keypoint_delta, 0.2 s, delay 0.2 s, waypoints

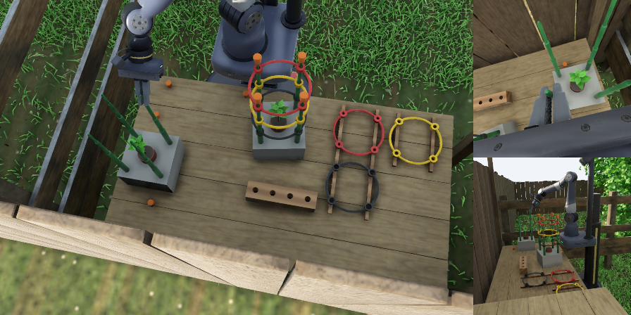R -341 1006 533, -11 79 -61, -98 -1 17, 6. Base. Camera 2087, -8 94 33, 100 8 0

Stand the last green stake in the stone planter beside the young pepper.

R499533501497500501509500498 B500500500
